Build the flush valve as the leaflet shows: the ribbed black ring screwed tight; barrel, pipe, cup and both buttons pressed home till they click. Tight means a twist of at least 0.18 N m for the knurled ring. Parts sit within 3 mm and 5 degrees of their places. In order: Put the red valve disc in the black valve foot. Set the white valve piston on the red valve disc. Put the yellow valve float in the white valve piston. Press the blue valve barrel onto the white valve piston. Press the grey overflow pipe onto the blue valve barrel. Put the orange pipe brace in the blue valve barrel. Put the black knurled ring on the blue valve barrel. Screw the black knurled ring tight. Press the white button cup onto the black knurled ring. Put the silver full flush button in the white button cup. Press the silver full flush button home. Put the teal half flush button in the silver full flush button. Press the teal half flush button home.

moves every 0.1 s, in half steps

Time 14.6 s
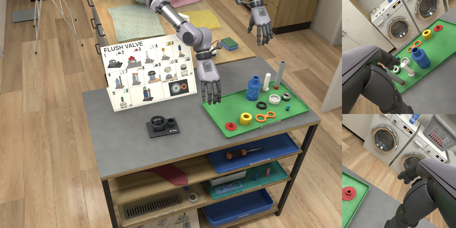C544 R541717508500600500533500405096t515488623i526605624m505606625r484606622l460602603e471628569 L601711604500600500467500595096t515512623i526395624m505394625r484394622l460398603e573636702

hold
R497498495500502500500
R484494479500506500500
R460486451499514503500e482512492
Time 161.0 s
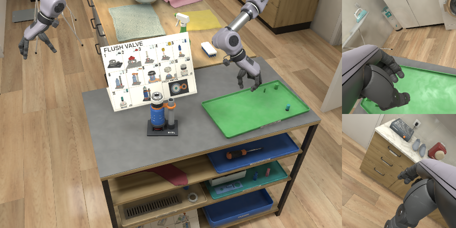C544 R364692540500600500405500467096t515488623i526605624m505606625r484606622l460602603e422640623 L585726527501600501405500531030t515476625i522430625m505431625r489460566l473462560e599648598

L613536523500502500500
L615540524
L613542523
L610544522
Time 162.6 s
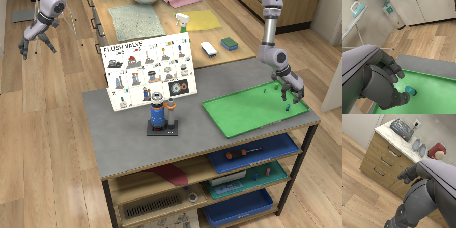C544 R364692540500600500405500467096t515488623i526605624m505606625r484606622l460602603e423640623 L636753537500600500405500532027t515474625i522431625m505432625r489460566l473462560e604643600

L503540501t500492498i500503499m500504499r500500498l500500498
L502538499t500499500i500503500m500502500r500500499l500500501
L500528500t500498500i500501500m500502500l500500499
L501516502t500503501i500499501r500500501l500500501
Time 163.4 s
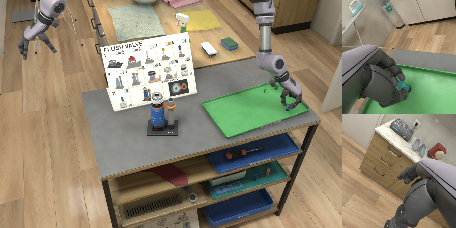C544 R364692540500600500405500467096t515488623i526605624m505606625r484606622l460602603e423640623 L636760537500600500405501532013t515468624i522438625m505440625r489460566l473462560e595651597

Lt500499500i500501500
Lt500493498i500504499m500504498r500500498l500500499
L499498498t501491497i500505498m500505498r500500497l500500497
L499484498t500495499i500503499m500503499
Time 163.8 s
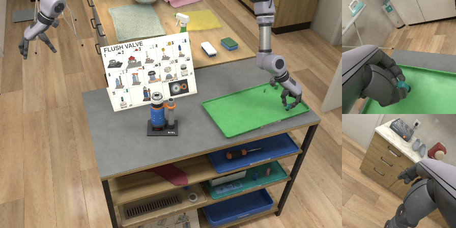C544 R364692540500600500405500467096t515488623i526605624m505606625r484606622l460602603e422640623 L636760537500600500405500532009t515465624i522439625m505442624r489460564l473462558e595651597

L496468497t501495499i500503499r500500497
L479456495t501494498i500504499m500503499r500500497l500500498
L452448487t501492498l500500498
L424440482t501491497i500505498m500504498r500500497l500500498
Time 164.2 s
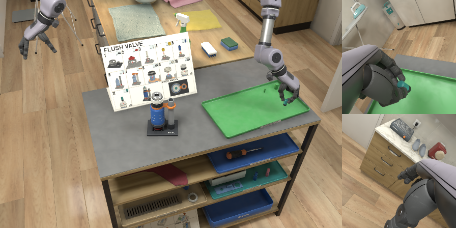C544 R364693540500600500405500467096t515488623i526605624m505606625r484606622l460602603e422640623 L629749535501600499405501532009t515465624i522439625m505442625r489460561l473462555e604643600

L408434477t501490497i500506498m500505498l500500498
L398436476501508502500t501489497r500499497l500499498
L394440476501520502500t501489496i499507498m500506498l500499498
L391444475502528499500r500499498l500499498
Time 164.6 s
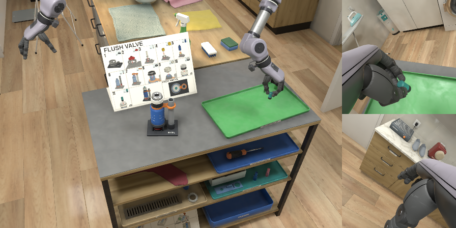C544 R364692540500600500405500467096t515488623i526605624m505606625r484606622l460602603e422640623 L607735530501600499409501541008t515464624i522440625m505443625r488459557l473462553e610636600

L388446474500532500500t501489496r500499498
L386450475501534502500
L386454475501538502500r500499499l500499499
L384456474500540500500
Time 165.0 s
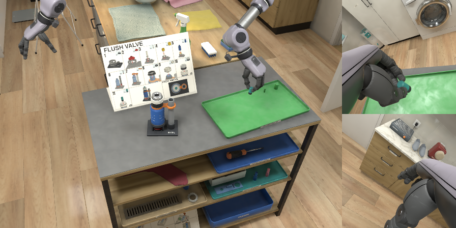C544 R364692540500600500405500467096t515488623i526605624m505606625r484606622l460602603e423640623 L583724525501600500423501564008t515465623i522440625m505443625r488458556l472461551e608639600

L384458474500540500500
L385462476500540500500
L383464477498540501500
L383468477499540503500
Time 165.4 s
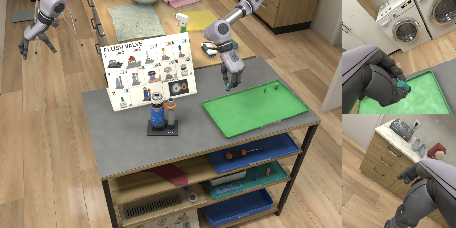C544 R364692540500600500405500467096t515488623i526605624m505606625r484606622l460602603e423640623 L557716520501600499445501584008t515465623i522440625m505443625r488457556l472460551e596650604

L382472475501542502500
L377472475500542500500
L379476479498540501500
L377480478498542501500
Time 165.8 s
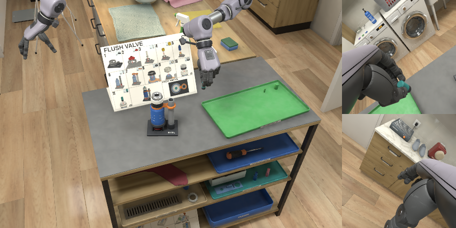C544 R364692540500600500405500467096t515488623i526605624m505606625r484606622l460602603e423640623 L531710515500600499474501596008t515465623i522440625m505443625r488457556l472460551e576663605

L382484480500540500500
L379486479500540500500
L379490479500536500500
L377496478501530502500
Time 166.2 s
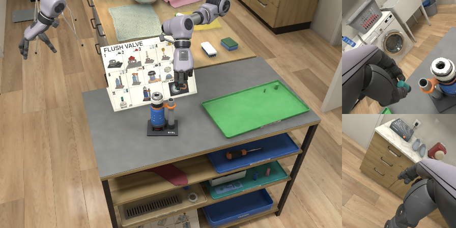C544 R364693540500600500405500467096t515488623i526605624m505606625r484606622l460602603e423640623 L504708510501600499502501600008t515465623i522440625m505443625r488457556l472460551e552669604

L380500481499520503500
L408506486498510501500
L439510492
L470508496
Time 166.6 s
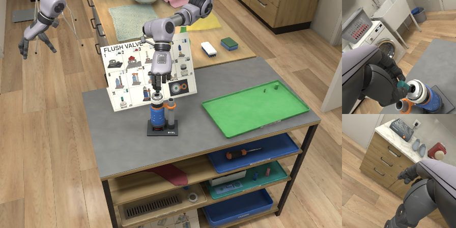C544 R364692540500600500405500467096t515488623i526605624m505606625r484606622l460602603e423640623 L486709507500600499509501600008t515465623i522440625m505443625r488457556l472460551e532669601

L490504499
hold
hold
L502514499498500501500
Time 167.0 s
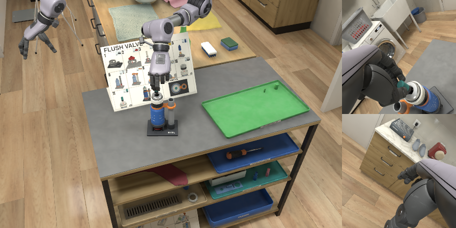C544 R364692540500600500405500467096t515488623i526605624m505606625r484606622l460602603e423640623 L486710507500600498509502600008t515465623i522440625m505443625r488457556l472460551e531669601

L502526499497500499500
L503534501
L500532500t501490497l500499500
L500520500t501491497i500506498
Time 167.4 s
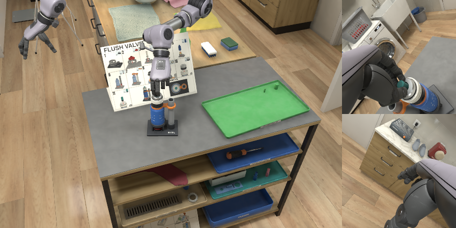C544 R364692540500600500405500467096t515488623i526605624m505606625r484606622l460602603e422640623 L486717507500600498509502600008t515465623i522440625m505443625r488457556l472460551e532669601

Lm500505498
Lm500504498
hold
Lt501493498i500504499m500503498
Lt500498500i500501500m500501500
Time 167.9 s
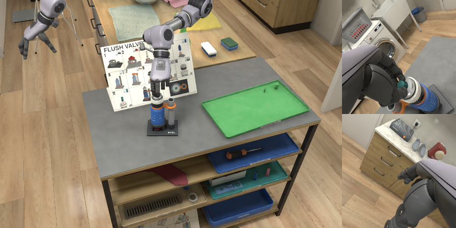C544 R364692540500600500405500467096t515488623i526605624m505606625r484606622l460602603e422640623 L486717507500600497509503600008t515465624i522440625m505443625r488457556l472459551e532669601

Lt500501500i500499500m500500501
Lm500499500
Lt500501500i500499500
Lt500501500i500499500m500499500
